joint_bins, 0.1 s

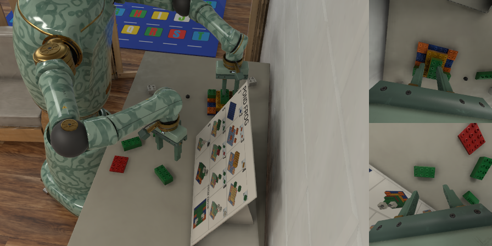R joints 108 67 -102 120 -124 98 -37, 455 -309 825, -1 -1 -100, -87 50 0, 62. L joints 99 2 -87 54 117 -107 3, 623 11 822, 0 -1 -100, -99 -11 0, 30. Torso joints 199. Base. Camera 633 -1115 1790, -11 69 -71, 99 16 0

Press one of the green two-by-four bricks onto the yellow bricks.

128 128 128 128 128 128 128 143 131 129 129 131 131 125 131 70 128 128 128 128
